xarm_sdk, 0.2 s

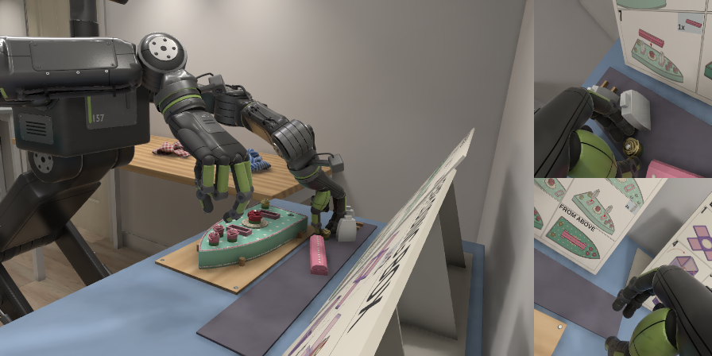R 558 -263 930, -1 0 -100, 98 -19 -1, 29, tips 15 25 124, 24 69 126, 7 69 125, -10 40 66, -21 39 59. L 642 54 808, -1 0 -100, -49 -87 1, 24, tips 15 -27 124, 24 -66 126, 6 -66 125, -10 -40 66, -21 -39 59. Base. Camera 809 -707 1104, -37 90 -24, 92 39 6
right.set_servo_cartesian([557.7, -263.1, 930.3, -179.6, -0.1, 79.3])
right.set_gripper_position(254)
right.move_thumb(14.8, 25.0, 123.9)
right.move_index(24.2, 68.8, 125.7)
right.move_middle(6.6, 68.5, 125.1)
right.move_ring(-10.1, 40.4, 65.7)
right.move_little(-21.3, 39.0, 59.5)
left.set_servo_cartesian([642.1, 54.0, 808.0, 179.7, 0.2, -29.5])
left.set_gripper_position(213)
left.move_thumb(15.0, -26.9, 124.0)
left.move_index(23.9, -66.0, 125.5)
left.move_middle(5.9, -65.9, 125.2)
left.move_ring(-9.7, -40.2, 66.0)
left.move_little(-21.3, -39.1, 59.3)
base.move(0.0, 0.0, 0.0)

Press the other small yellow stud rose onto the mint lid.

right.set_servo_cartesian([557.5, -263.1, 930.4, -179.6, -0.1, 79.3])
right.set_gripper_position(253)
right.move_thumb(14.9, 24.9, 123.7)
right.move_index(24.2, 68.6, 125.2)
right.move_middle(6.3, 68.8, 124.9)
right.move_ring(-10.1, 40.4, 65.9)
right.move_little(-20.9, 39.1, 59.4)
left.set_servo_cartesian([641.7, 53.9, 803.9, 179.7, 0.1, -29.5])
left.set_gripper_position(156)
left.move_thumb(15.0, -29.9, 124.0)
left.move_index(23.9, -60.0, 125.5)
left.move_middle(5.8, -60.9, 125.2)
left.move_ring(-9.8, -40.3, 65.7)
left.move_little(-20.9, -39.1, 59.1)
base.move(0.0, -0.2, 0.0)
